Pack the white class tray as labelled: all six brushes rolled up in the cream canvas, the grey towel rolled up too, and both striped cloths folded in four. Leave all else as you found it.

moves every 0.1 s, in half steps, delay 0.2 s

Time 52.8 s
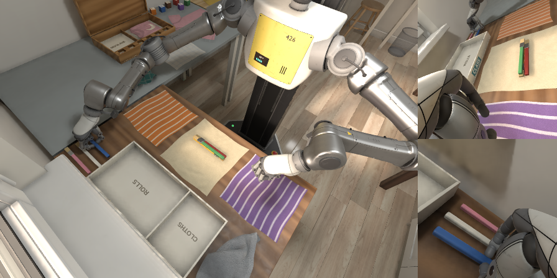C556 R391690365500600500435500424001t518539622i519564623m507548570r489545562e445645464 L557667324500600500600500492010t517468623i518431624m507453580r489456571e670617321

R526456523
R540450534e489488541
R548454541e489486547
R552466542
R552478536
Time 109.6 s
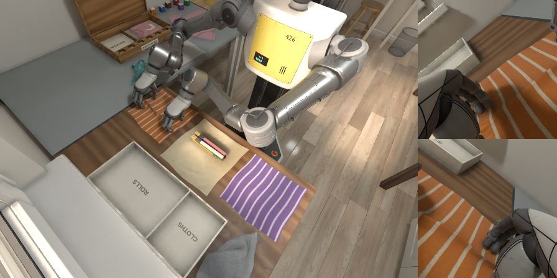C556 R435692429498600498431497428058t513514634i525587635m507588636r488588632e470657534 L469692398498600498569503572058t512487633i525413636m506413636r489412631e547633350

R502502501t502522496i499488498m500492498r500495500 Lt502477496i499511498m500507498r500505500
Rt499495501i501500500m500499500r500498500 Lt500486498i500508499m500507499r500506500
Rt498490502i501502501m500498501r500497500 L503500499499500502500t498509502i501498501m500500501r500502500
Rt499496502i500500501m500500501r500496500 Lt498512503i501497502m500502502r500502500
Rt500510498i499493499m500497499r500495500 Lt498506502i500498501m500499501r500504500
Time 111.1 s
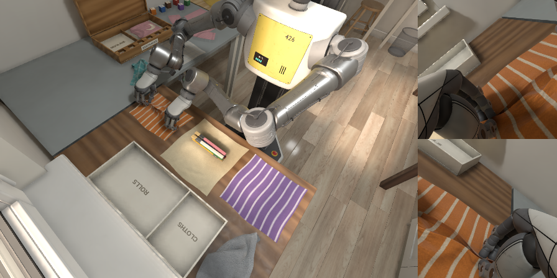C556 R435692429496600496431494428003t518547630i524564634m507570634r489568632e472658536 L469692398496600496569506572003t519452629i524436633m506430634r489430631e547633350

R504498501499500502500t500508497 L502500501499500502500t499494498r500503500
R504498501497500503500t500508498i499492498 L502500501497500501500t499493498i499507498m500503500r500503500
Rt500508497r500499500 L502500501497500501500t500492497i499508497r500503500
R502500501497500501500t500509497i499491497m500497500r500498500 L502500501499500502500t500492497m500503499
Rt500509497m500496500 L502500501499500502500t500492497i499509497
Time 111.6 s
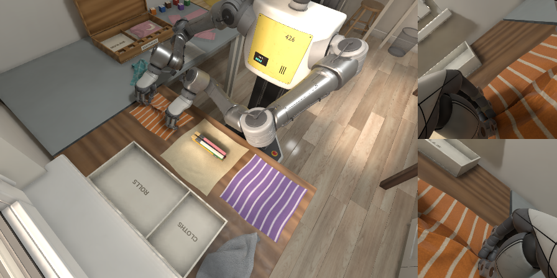C556 R435692429494600493431491428001t518548630i524564634m507567633r489565632e474659536 L470692398494600493569509572000t519451630i524436634m506434634r489435631e546633351

R503500499499500502500t500509497i499490497 Lt500492497r500501500
Rt500510496m499496499r500499500 Lt500492497
Rt500510496i499489497r500498500 Lt500492497
Rt500511496m500496499 Lt500492497m500502500
Rt500511495i498489496 Lt500492497
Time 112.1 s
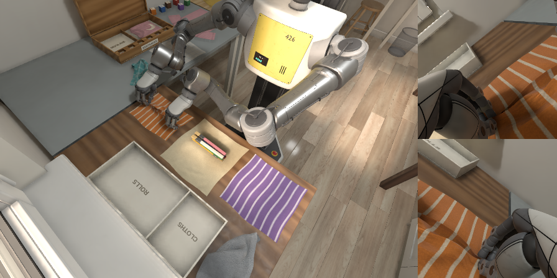C556 R435692429493599493431490428000t518548631i525563635m506565634r489562632e474660536 L469692398493600493569510572000t519450630i524436634m506436633r489437631e546633351

Rt500512495i498489496m500496498r500499500 Lt500492496i499510497r500501500
Rt500512495 Lt500491496
Rt500512495 Lt500491496m500502499
R502500501t500512495 Lt500491496
R502494501t500512495m500496499 L503494499t500491496i499510497
R502486501t500512495 L503486499t500491497
R502480501501500498500t500512495 L503480499t500490497
R502478501t500512496i498488496 L504478499t500490496m500502499r500501500
R502478501t500512496r500499500 L504478499501500498500t500490495i499511496m500503499
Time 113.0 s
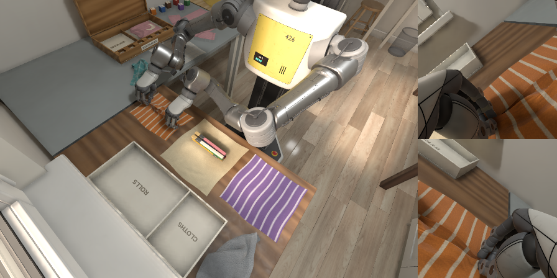C556 R435690429493599493431490428000t518548631i525563635m506564634r489560632e473658537 L469690398493600493569510572000t519451631i524436635m506437633r489438631e546632350

R502476501502500501500t500512495m500496498 L502476501t500490495r500501500
R502476501503500499500t501513494i498487495m500495498r500498500 L502474501t500490495
R502474501t501513494 L502474501503500499500t500489496e497482495
R503472499t501512494 L503474499t500489496
R503472499502500501500t501512495 L503472499t500489496
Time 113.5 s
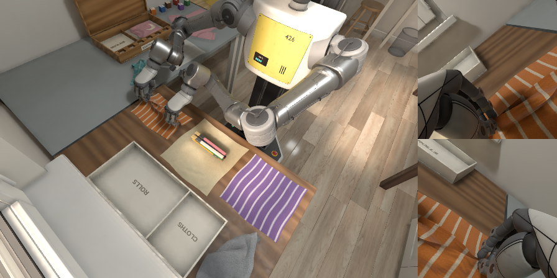C556 R435685429495600494431492428000t518549632i525564636m507563634r489559632e470655536 L470684397494600494569509572000t519451631i525437635m507437633r489439631e546629349

R502472501503500499500t501513495 L504472499t500489495r500501500
R502470501t501513495 L502472501t500489495i499512496
R502468501t501513495 L500470500501500498500t500489495
R500468500t501513494 L503468499t500489495e494462494
R501466498501500498500t501513494i497486495 L503466499t500489495e492446491
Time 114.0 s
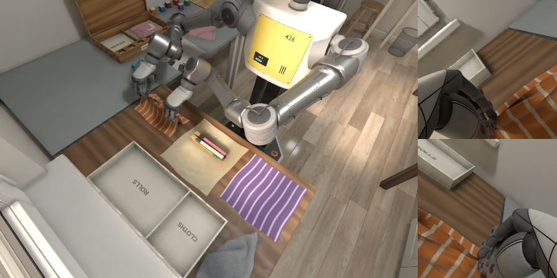C556 R435677429495600495431493428000t518549632i526563636m507563634r489558632e466650536 L470677397495600495569507572000t519450631i525436635m507437634r489440631e545626348

R503464499t501513494 L503464499t500489495e494454494
R502464501t501513494 L503464499503500499500t500489495e492454498
R502462501502500501500t501513494 L503464499t500489495m500503499e492446498
R503462499t501513494 L503462499t500489495e494452498
R503466499t501513494 L503464499t500489495
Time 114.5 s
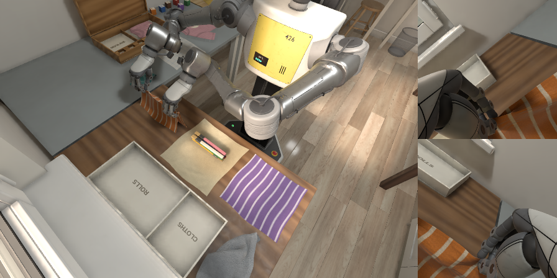C556 R434668429496600495431494428000t518549632i525563636m507563634r489558632e462644535 L469668397496600496569506572000t519450631i526437635m507437634r489440631e544612346

R502476501501500498500t501513494 L502476501t500489495
R502490501t501513494 Lt500489495
Rt501513495 Lt500489495
Rt501513495 Lt500489495
Rt501513494 L503498499t500489495
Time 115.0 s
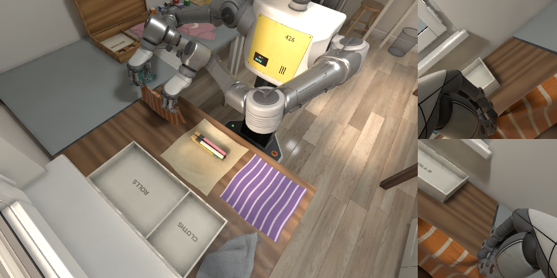C556 R434663429497600496431495428000t518548632i525563636m507563634r489558632e459641534 L469663397496600496569505572000t519450631i526437635m507437634r489440631e543608346

Rt501513494 Lt500489495
Rt501513494 Lt500489495
Rt501513495 Lt500489495
Rt501513495 Lt500489495
Rt501513495 Lt500489495
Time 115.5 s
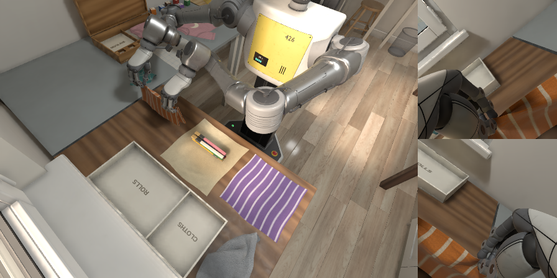C556 R434663429497600496431495428000t518548632i525563636m507563634r489558632e459641534 L469663397496600496569505572000t519450631i526437635m507437634r489440631e543608346

Rt501513494 Lt500489495
Rt501513494 Lt500489495
Rt501513494 Lt500489495
Rt501513494 Lt500489495
Rt501513495 Lt500489495
